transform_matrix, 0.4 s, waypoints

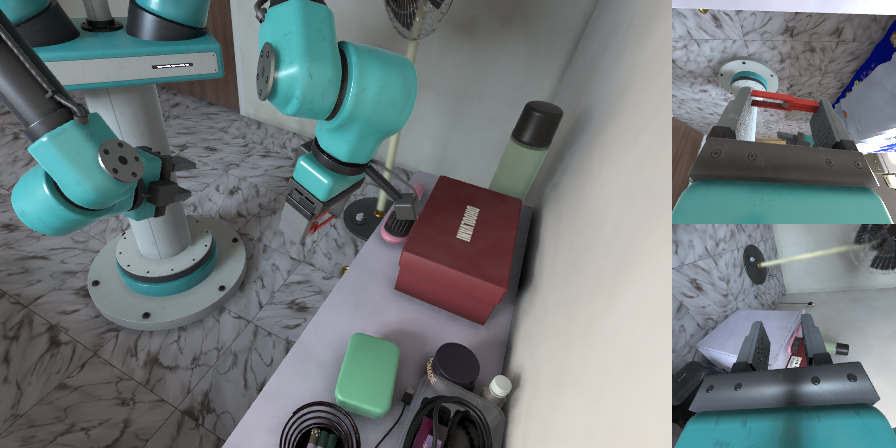R 533 63 157, -58 72 -39, -19 34 92, 40. L 747 207 195, -19 -20 -96, 46 -88 10, 72. Camera 1103 31 521, -65 39 -65, 45 89 8
right matrix: -0.796 -0.188 -0.576 0.533 -0.603 0.341 0.721 0.063 0.061 0.921 -0.385 0.157; gripper: 0.040
left matrix: 0.870 0.457 -0.186 0.747 0.421 -0.885 -0.200 0.207 -0.256 0.096 -0.962 0.195; gripper: 0.072

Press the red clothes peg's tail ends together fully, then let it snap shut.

right matrix: -0.881 -0.304 -0.364 0.577 -0.332 -0.153 0.931 0.098 -0.338 0.941 0.034 0.187
left matrix: 0.788 0.516 -0.336 0.706 0.396 -0.842 -0.366 0.144 -0.472 0.155 -0.868 0.280; gripper: 0.071
